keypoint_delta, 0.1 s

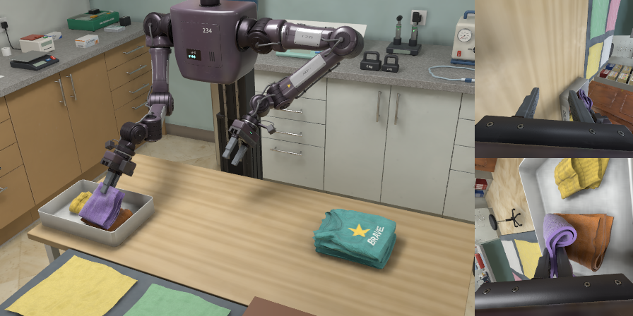R -473 870 1432, -43 72 -54, 45 69 57, 10. L -65 827 1534, -51 67 -54, -46 -75 -48, 50. Base. Camera 985, -2 47 88, 100 5 0

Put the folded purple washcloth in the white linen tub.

R503506505502501501497495495 L500500500 B500500500
